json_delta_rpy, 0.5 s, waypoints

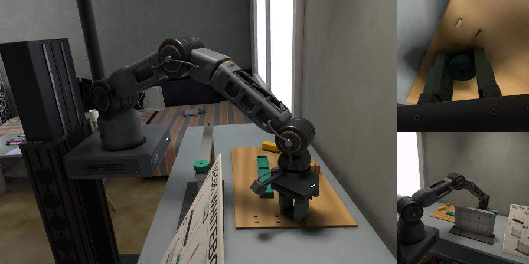R 569 -284 21, 0 0 -100, -67 74 0, 28. Base. Camera 444 -902 446, -13 94 -33, 99 11 -9

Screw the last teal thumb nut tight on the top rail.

{"arm": {"position": {"x": -16.2, "y": 18.2, "z": 86.2}, "rotation": {"roll": -0.1, "pitch": -0.1, "yaw": 3.6}, "grip": 0.00}}
